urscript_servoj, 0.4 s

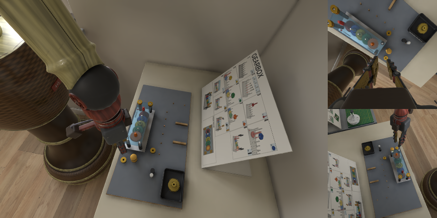R joints 26 26 39 86 1 29 -59, 537 -238 121, 0 1 -100, 54 -84 -1, 28. Torso joints 351. Base. Camera 661 -419 606, 0 57 -82, 99 8 6
servoj([0.4452, 0.4571, 0.6721, 1.5012, 0.0225, 0.5141, -1.0318])
rq_move(201)
set_torso([0.351])
set_base([0.000, 0.000, 0.0000])

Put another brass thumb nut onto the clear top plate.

servoj([0.4766, 0.5230, 0.6817, 1.4550, 0.0008, 0.4802, -1.2206])
set_base([0.000, 0.000, -0.0003])
